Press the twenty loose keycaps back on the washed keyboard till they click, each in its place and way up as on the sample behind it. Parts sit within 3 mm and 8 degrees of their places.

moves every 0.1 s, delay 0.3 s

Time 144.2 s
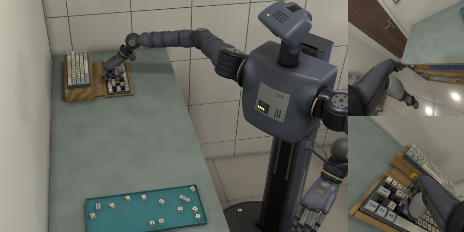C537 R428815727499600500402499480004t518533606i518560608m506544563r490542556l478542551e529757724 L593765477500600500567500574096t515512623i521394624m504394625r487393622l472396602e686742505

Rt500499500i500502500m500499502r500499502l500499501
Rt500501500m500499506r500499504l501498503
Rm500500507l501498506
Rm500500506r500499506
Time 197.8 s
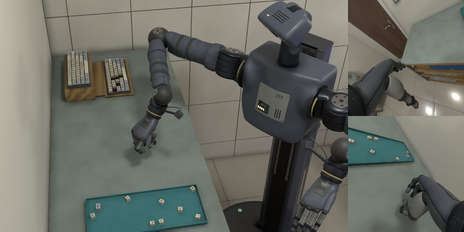C537 R474807590500600500433500426009t517530606i518564608m506543574r490540566l479539559e478738683 L593765477500600500567500574096t515512623i521394624m504394625r487393622l472396602e686742505

R515505448499493500500e489493442
R514509449499493500500e494499443
R513513452499493500500e498504447
R512516457500494500500e501507452
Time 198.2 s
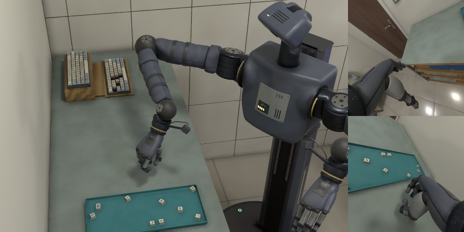C537 R481808566500600500441500419009t517530606i518564608m506543574r490540566l479539559e470734656 L593766477500600500567500574096t515512623i521394624m504394625r487393622l472396602e686742505

R509513468500496500500e502505465
R505508479499498501500
R502504490499499501500
hold
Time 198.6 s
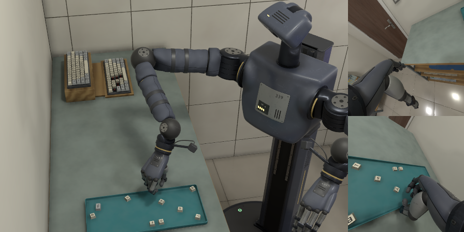C537 R487814546500600501450501414008t517530606i518564608m506543574r490540566l479539559e470736636 L593765477500600500567500574096t515512623i521394624m504394625r487393622l472396602e686741505

hold
hold
hold
R501504501500499499500
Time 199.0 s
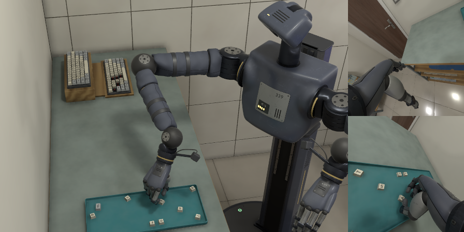C537 R487815542500600500451500413008t517530606i518564608m506543574r490540566l479539559e471737633 L593765477500600500567500574096t515512623i521394624m504394625r487393622l472396602e686741505

R501508501
R501510501
R500509500
R500507500
